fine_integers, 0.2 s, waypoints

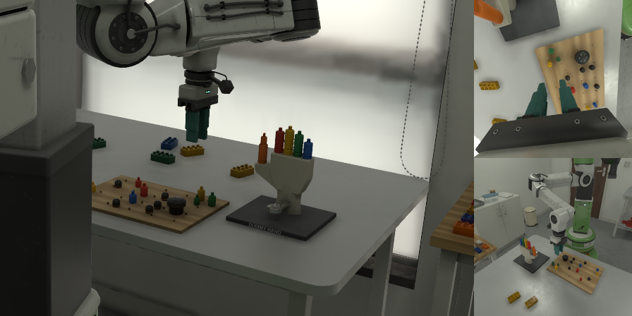R 840 -47 170, -1 -1 -100, -91 41 0, 27. Base. Camera -857 -366 651, 95 12 -29, 15 -99 6
83955,-4676,17017,17061,-26289,38,2686,0,0,0

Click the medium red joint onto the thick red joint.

83553,-547,13878,17446,-26126,-26,2686,4,8,1
